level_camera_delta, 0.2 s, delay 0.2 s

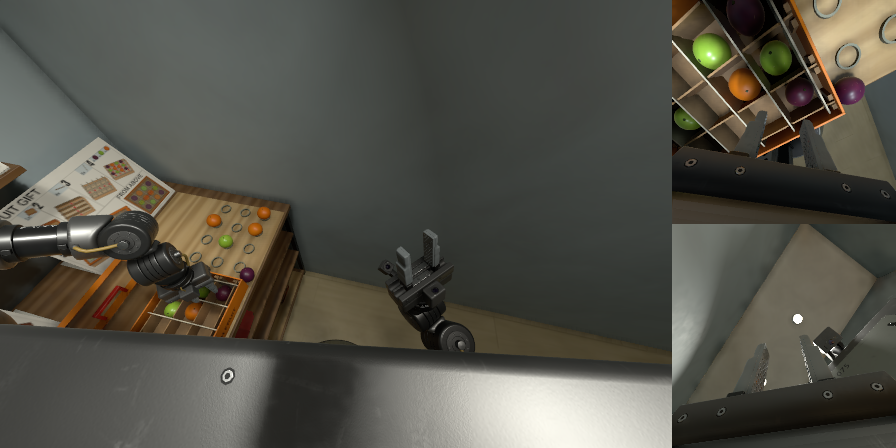R 122 299 158, -29 -94 19, -84 15 -51, 40. L -380 650 194, 0 100 0, 85 0 53, 43. Base. Camera 781, 0 83 56, 100 0 0

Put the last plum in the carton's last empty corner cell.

R500500500 L507501508500505500521 B500500500
